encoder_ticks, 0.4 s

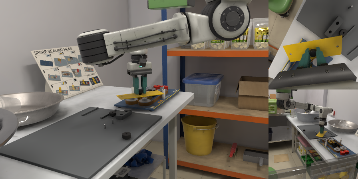R joints -33 80 90 113 -81 -94 -37, 685 -161 94, 0 0 -100, 68 73 0, 23. Torso joints 316. Base. Camera 207 779 348, 46 -86 -23, -88 -47 -4
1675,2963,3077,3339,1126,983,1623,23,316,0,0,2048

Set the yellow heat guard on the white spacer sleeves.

1868,3001,3049,3170,1092,990,1926,13,316,0,0,2048
